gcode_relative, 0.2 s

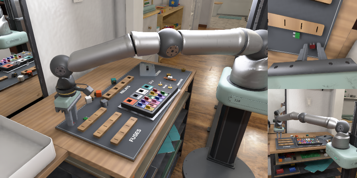R 509 -568 31, 0 0 -100, 96 29 0, 26. Base. Camera 948 -71 521, -77 -41 -49, -47 88 0

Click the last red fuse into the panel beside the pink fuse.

G91 G1 X-0.2 Y0.2 Z-7.1
